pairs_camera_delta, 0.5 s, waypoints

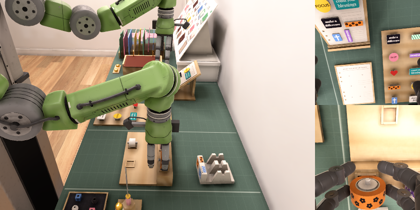R 1 152 678, -2 83 56, 0 -56 83, 28, tips 18 -23 145, 18 21 144, -18 30 147, -18 -31 146. L 27 -203 961, -2 83 56, -13 56 -82, 126, tips 18 74 147, 18 -74 147, -18 -74 147, -18 74 147. Base. Camera 1386, 2 -83 -56

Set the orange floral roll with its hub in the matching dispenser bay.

R: position x=+9 y=-45 z=-35 rotation rx=+0.5 ry=-12.9 rz=-8.4 grip=+17 thumb thumb_x=+0 thumb_y=-8 thumb_z=+1 index index_x=+0 index_y=+9 index_z=+2 middle middle_x=+0 middle_y=-1 middle_z=+0 ring ring_x=+0 ring_y=+2 ring_z=+0 | L: position x=+0 y=+0 z=+0 | base forward=+0 left=+0 turn_left=+0.0
